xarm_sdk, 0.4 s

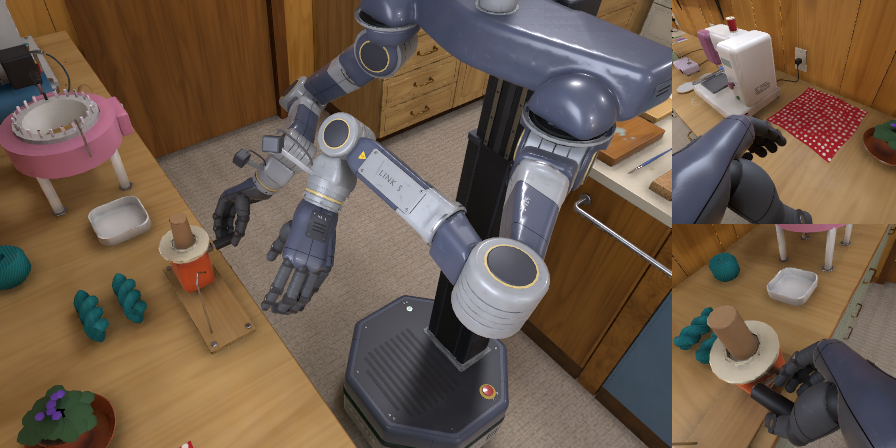R 482 -205 121, 55 36 -75, 26 -93 -25, 30, tips 15 23 125, 22 67 125, 4 69 125, -12 70 122, -28 71 109. L 518 81 297, 44 -28 -85, -51 -86 1, 80, tips 15 1 124, 21 -94 126, 4 -94 126, -13 -95 122, -27 -92 108. Camera 720 556 925, -39 -58 -71, -83 56 0
right.set_servo_cartesian([481.8, -204.6, 120.9, -161.3, -37.6, 3.9])
right.set_gripper_position(266)
right.move_thumb(14.8, 22.8, 125.0)
right.move_index(21.7, 66.9, 125.0)
right.move_middle(4.2, 68.7, 125.3)
right.move_ring(-12.2, 69.7, 121.7)
right.move_little(-27.7, 71.2, 109.4)
left.set_servo_cartesian([518.2, 81.0, 297.5, 179.3, -31.5, -30.4])
left.set_gripper_position(707)
left.move_thumb(14.9, 0.7, 124.5)
left.move_index(20.7, -94.2, 125.7)
left.move_middle(3.9, -94.0, 125.6)
left.move_ring(-12.5, -94.6, 121.9)
left.move_little(-27.2, -92.1, 108.1)

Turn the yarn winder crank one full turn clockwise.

right.set_servo_cartesian([482.1, -237.2, 138.5, -161.5, -37.5, 3.9])
right.set_gripper_position(150)
right.move_thumb(15.0, 25.7, 124.3)
right.move_index(20.7, 68.0, 125.0)
right.move_middle(4.2, 68.6, 125.2)
right.move_ring(-12.2, 69.7, 121.6)
right.move_little(-27.6, 71.4, 109.4)
left.set_servo_cartesian([518.3, 81.3, 297.4, 179.3, -31.5, -30.4])
left.set_gripper_position(709)
left.move_thumb(15.0, 0.5, 124.5)
left.move_index(20.7, -94.0, 125.7)
left.move_middle(3.9, -94.3, 125.6)
left.move_ring(-12.5, -94.4, 121.9)
left.move_little(-28.1, -95.5, 106.3)
